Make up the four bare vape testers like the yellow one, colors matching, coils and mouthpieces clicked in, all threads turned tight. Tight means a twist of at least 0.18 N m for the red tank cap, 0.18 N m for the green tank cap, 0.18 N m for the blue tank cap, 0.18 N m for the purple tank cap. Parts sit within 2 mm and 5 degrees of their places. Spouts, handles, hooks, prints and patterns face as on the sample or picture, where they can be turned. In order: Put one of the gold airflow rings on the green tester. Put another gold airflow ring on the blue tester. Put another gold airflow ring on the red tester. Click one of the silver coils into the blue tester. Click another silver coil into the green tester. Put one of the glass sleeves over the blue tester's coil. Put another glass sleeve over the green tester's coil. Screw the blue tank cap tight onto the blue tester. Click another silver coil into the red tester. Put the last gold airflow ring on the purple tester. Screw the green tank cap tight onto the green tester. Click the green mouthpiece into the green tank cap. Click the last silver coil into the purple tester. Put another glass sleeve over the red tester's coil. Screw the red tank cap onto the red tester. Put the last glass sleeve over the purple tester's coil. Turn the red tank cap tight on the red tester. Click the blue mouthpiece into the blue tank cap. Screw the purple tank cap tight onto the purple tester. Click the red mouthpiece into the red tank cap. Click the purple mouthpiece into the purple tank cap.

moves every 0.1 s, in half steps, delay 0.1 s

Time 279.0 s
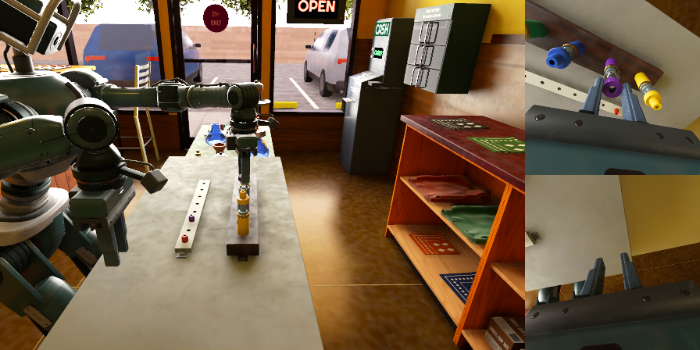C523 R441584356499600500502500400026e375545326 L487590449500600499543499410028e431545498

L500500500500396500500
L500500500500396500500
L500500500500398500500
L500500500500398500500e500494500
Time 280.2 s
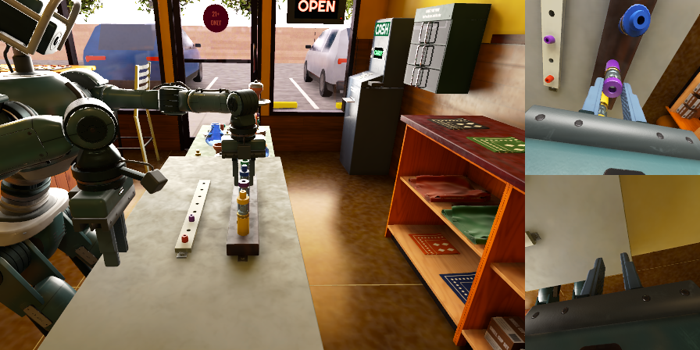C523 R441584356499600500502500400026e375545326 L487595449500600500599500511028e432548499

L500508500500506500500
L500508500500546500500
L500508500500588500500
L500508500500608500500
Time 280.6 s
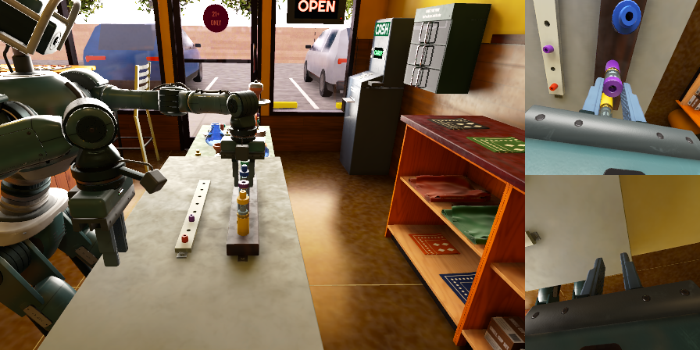C523 R441584356499600500502500400026e375545326 L487595449500600500598500478028e432548499

L500508500500612500500
L500508500500612500500e499498501
L500508500500612500500e503496500
L501508499500614500500e500496500
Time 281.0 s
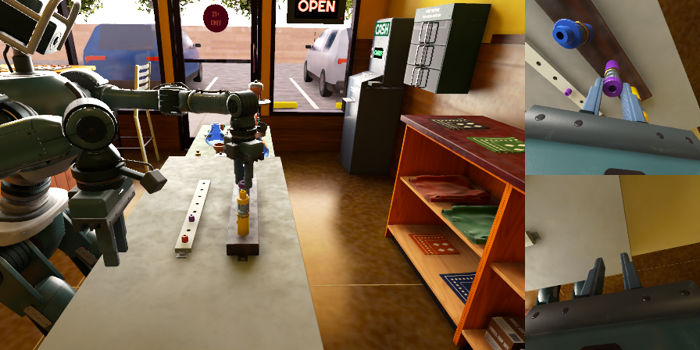C523 R441584356499600500502500400026e375545326 L487595449500600500550499414028e432548499

L501508499500614500500e500500500
L501508499500612500500
L501506499500612500500
L501506499500612500500
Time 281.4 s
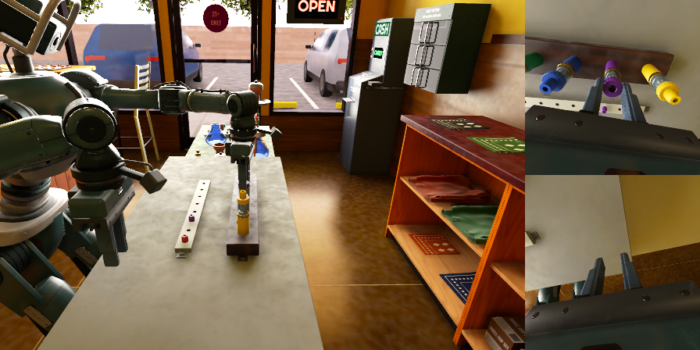C523 R441584356499600500502500400026e375545326 L487595449500600499470499405028e432547499

L501506499500614500500
L501506499500614500500
L503506497500614500500
L502506496500612500500e499496496
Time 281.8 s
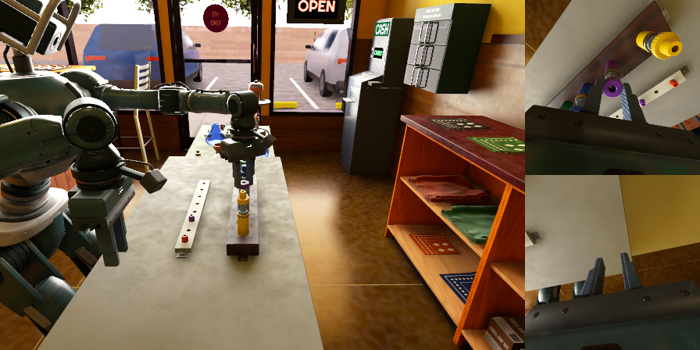C523 R441584356499600500502500400026e375545326 L487595449500600499409500458028e432548499

L502506496500612500500
L500506497500612500500
L500506497500614500500
L500506497500614500500
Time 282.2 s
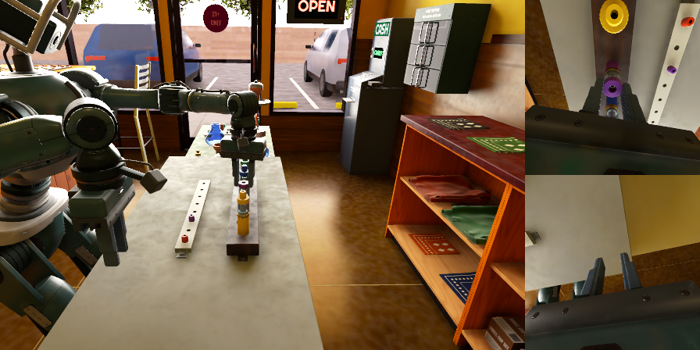C523 R441584356499600500502500400026e375544326 L487595449500600500408500538028e432547499

L500506497500614500500
L500506497500614500500e499496501
L499506496500612500500
L499506496500612500500
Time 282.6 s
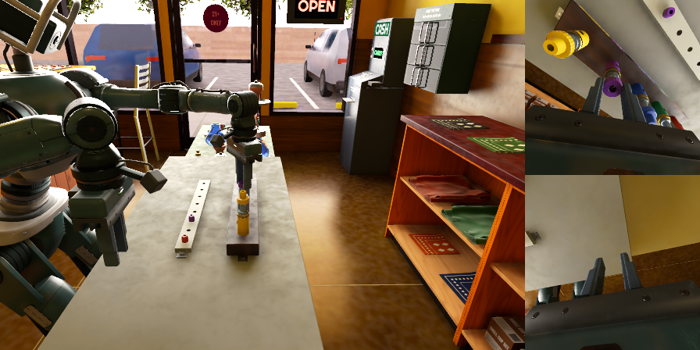C523 R441584356499600500502500400026e375544326 L487595449500600500466500594028e432547499

L497506497500614500500
L497506497500614500500
L499506499500606500500
L499506499500566500500
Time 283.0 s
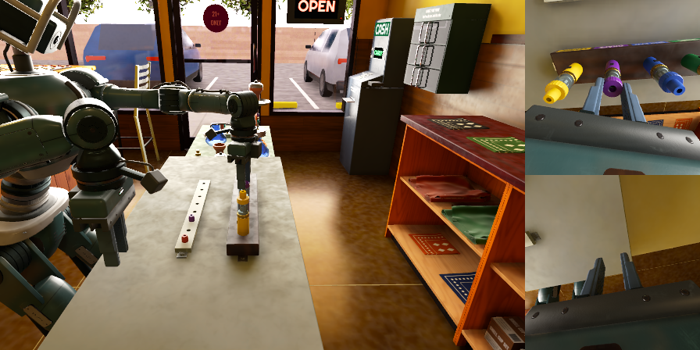C523 R441584356499600500502500400026e375544326 L487595449500600500545500589028e432547500

L499506499500524500500
L499506499500506500500
hold
hold
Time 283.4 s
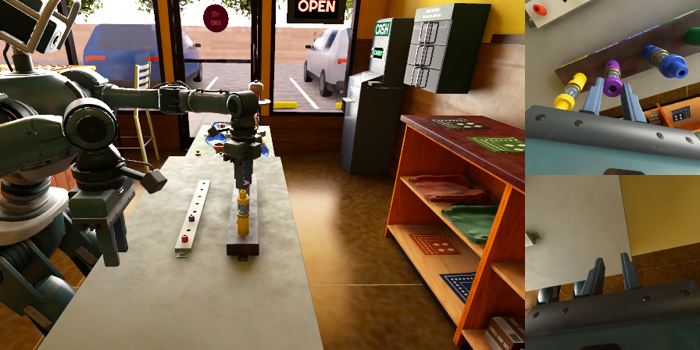C523 R441584356499600500502500400026e375544326 L487595449500600499554500584028e432547500

L499504499500496500510
L499502499500484500509
L499500499500448500500e500492500
L500498500500412500500
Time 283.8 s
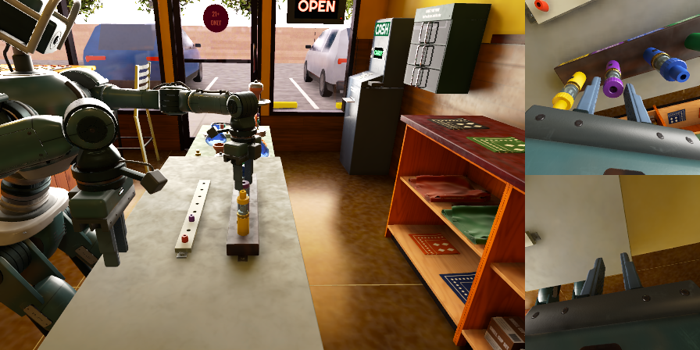C523 R441584356499600500502500400026e375545326 L487595449500600500539500592037e432547500

L503498500500394500500
L501500499500388500500
L500500500500388500500
L499500499500390500500e499500501
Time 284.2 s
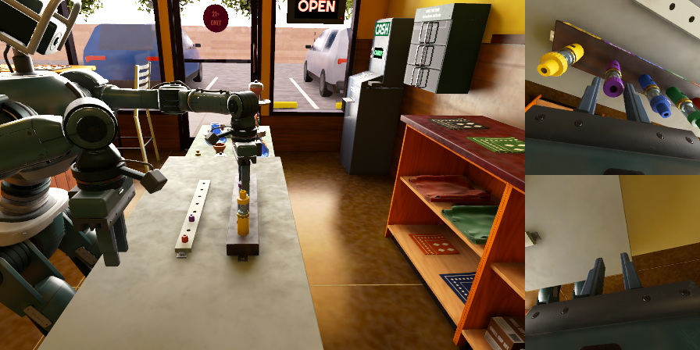C523 R441584356499600500502500400026e375545326 L487595449500600500460500591037e432547499

L500500500500388500500
L500500500500388500500
L500500500500390500500
L500500500500390500500e500494500
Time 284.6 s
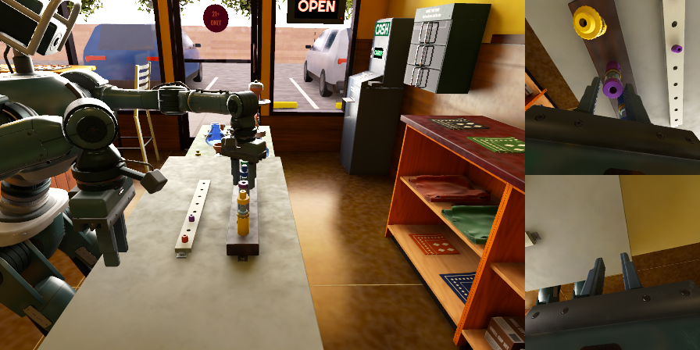C523 R441584356499600500502500400026e375545326 L487595449500600500405500532037e432548499

L500500500500388500500
L500500500500390500500
L500502500500390500500
L500500500500388500500
